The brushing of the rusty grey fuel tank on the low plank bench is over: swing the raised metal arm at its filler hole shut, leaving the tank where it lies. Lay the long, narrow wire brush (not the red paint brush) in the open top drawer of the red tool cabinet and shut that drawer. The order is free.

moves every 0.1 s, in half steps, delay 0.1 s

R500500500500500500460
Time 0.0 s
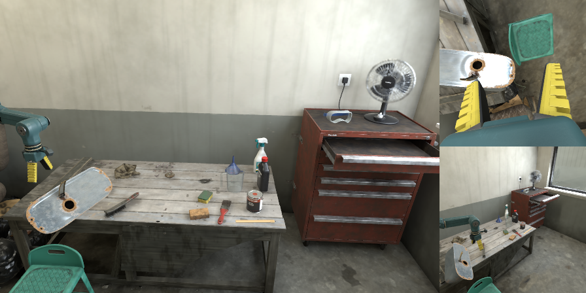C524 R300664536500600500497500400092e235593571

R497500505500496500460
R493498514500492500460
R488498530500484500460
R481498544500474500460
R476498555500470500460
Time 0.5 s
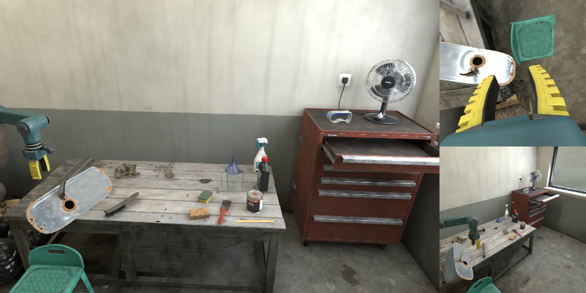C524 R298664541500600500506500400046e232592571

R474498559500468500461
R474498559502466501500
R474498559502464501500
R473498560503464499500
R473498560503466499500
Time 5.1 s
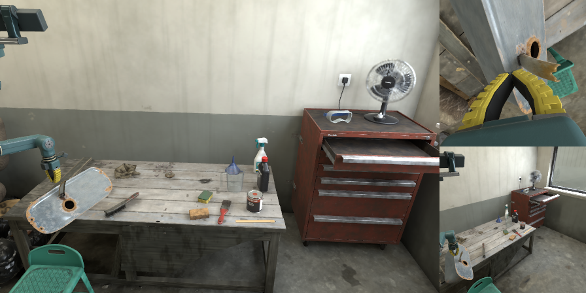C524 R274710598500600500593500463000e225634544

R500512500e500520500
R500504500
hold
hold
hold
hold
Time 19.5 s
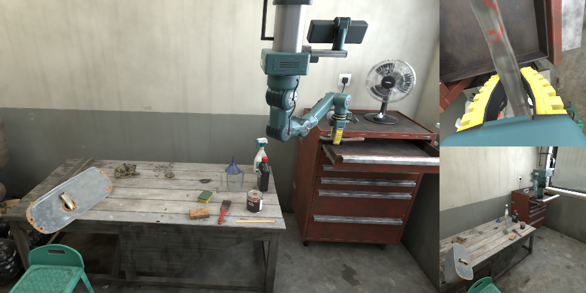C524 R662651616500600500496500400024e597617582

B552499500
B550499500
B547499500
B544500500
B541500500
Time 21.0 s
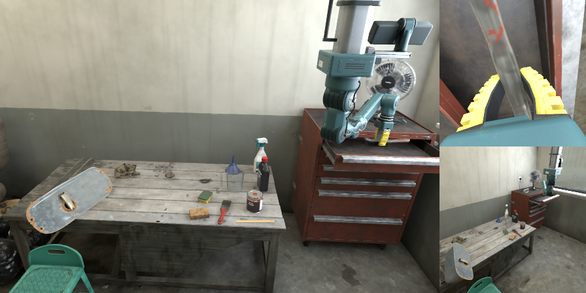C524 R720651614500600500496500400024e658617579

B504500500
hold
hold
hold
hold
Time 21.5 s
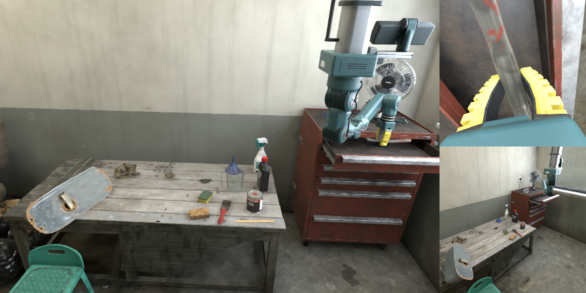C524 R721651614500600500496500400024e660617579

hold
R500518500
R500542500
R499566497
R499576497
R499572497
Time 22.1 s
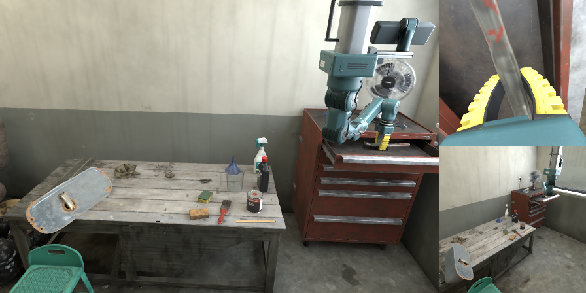C524 R722659614500600500496500400024e659619578

R501556498
R501536498
R500522500
R499516502
R500514500
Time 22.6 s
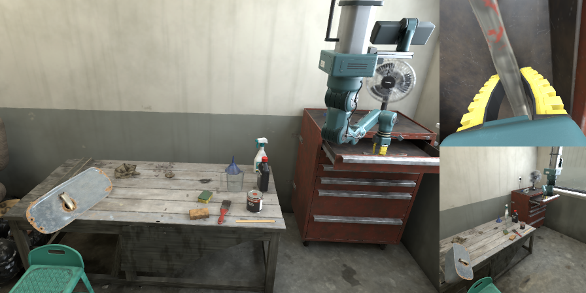C524 R722673613500600500496500400024e657624576

hold
hold
R500502500
R500500500500500500529
hold
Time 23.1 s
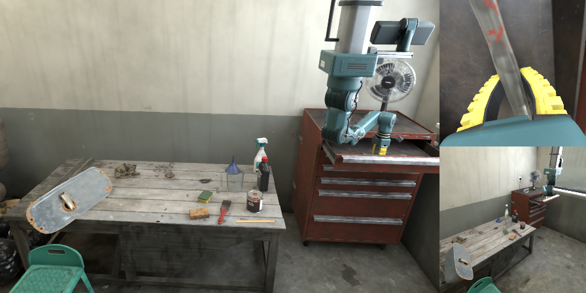C524 R721674613500600500496500400025e657624576

hold
hold
hold
hold
R500496500
R500484500
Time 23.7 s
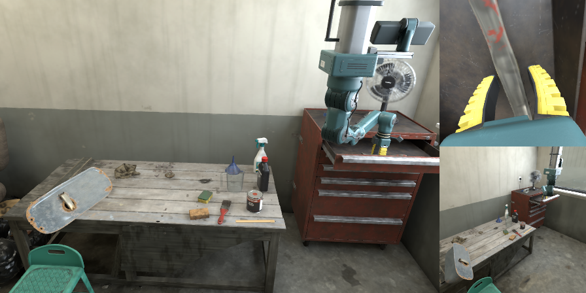C524 R722674613500600500496500400052e657624576

R500466500
R500442500
R502422496500500500460
R501418479504500500460
R497428454511500501460
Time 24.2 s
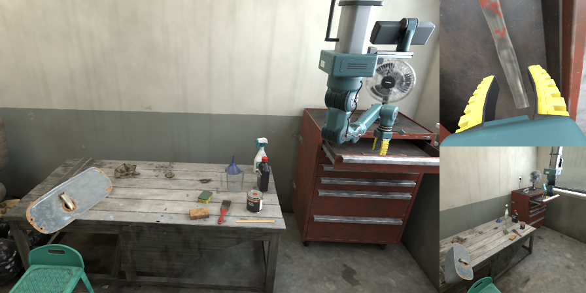C524 R721665613500600500496500400052e658621577

R494456429520500501500
R498482412524500500500
R497496403524500500460
R497500405525500499466
R496504407527502500500
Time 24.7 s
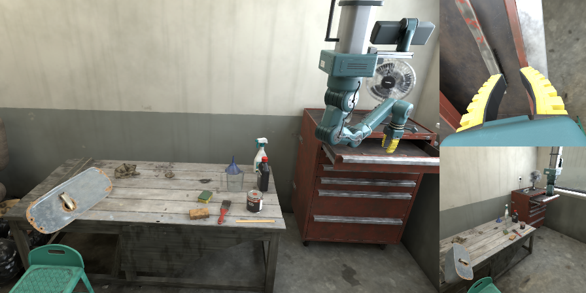C524 R721652596501599516496516401027e653623564

R496510412527502500500
R498524430522500500500
R497542450520500501500
R499554469518500500500
R499556479516500499500
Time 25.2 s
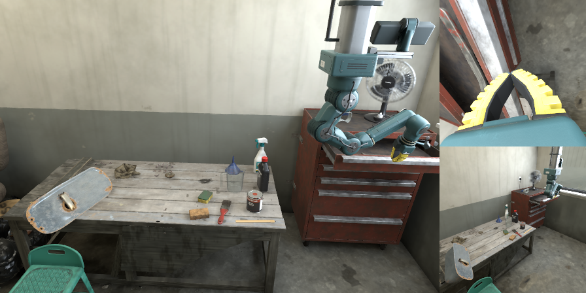C524 R720657573502591541495541409000e646626553

R498544490512500499500
R500530496507500499500
R501516498
hold
hold
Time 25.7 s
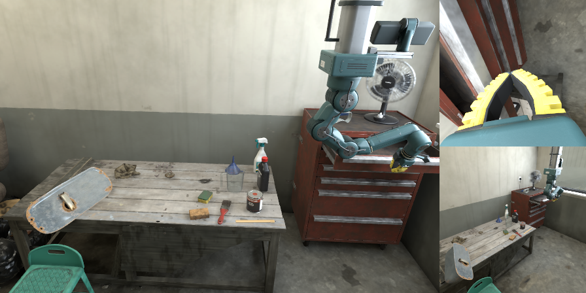C524 R719667570503586550496550414000e644629551

R500500513
R501500529
R502498538
R502498543
R502500552
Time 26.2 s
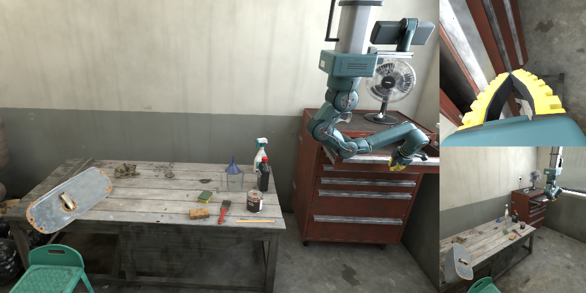C524 R720667575503587550496550414000e644630552

R502500565500500500500
R504500584
R505500591
R505500591
R505500591
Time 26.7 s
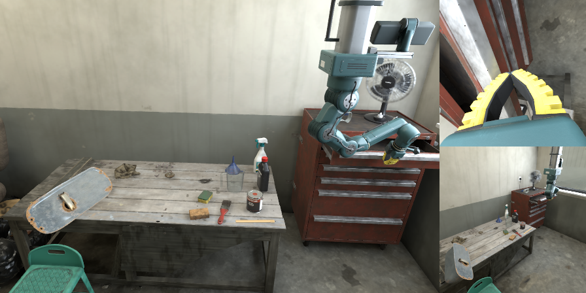C524 R720667592502587549496549413000e645629556

R504500588
R504500588
R504500588
R505500591
R504500588
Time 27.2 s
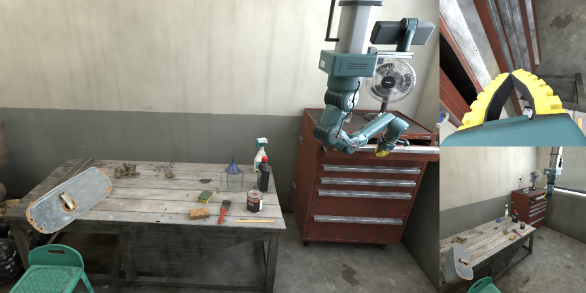C524 R722667616502587549496549413000e650628563

R505500582
R505500564
R502500547
R502500532
R501500525
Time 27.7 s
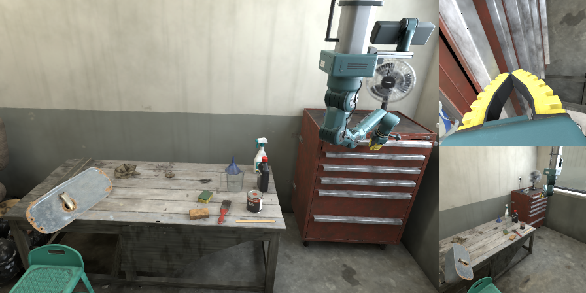C524 R723667635502587549496549413000e655626572

R502498519
R500500513
R500500509
hold
hold
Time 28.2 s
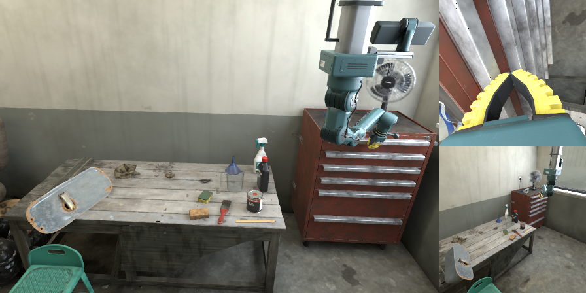C524 R723667639502587549496549413000e656625574

R500498491
R499494475500502500540
R497488450500502500540
R497480432500500500540
R498474421499500502540
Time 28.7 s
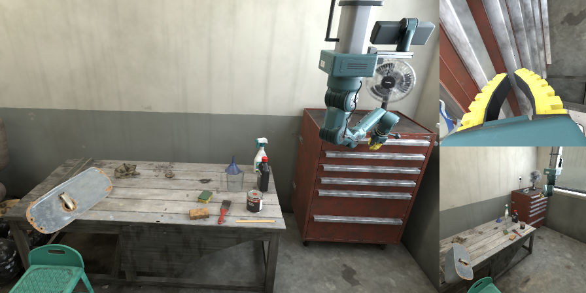C524 R723666634503587550495550413014e654626571

R497470419499500502540
R496472425500498500540
R497478437500498500537
R498484457
R500488473
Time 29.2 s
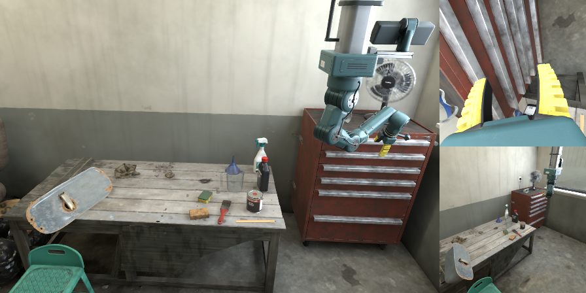C524 R722659614503586550496550414082e650627563

R500496487
hold
hold
hold
hold
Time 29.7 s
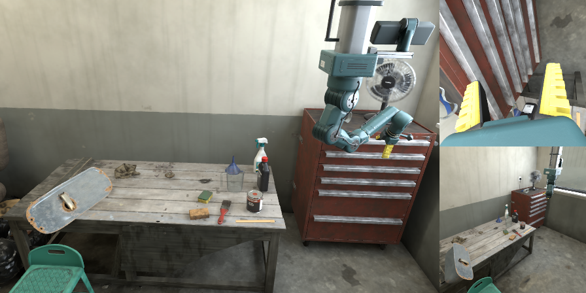C524 R721657610503587550496550413092e650627561

hold
hold
hold
hold
hold
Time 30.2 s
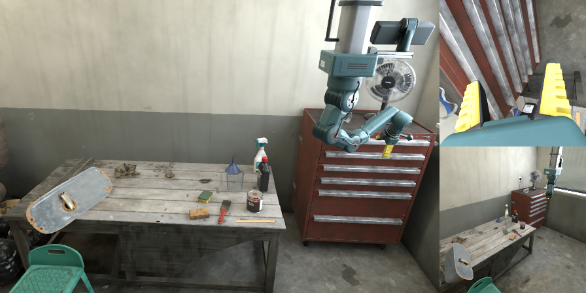C524 R721657610502587550496550413092e650627562

done
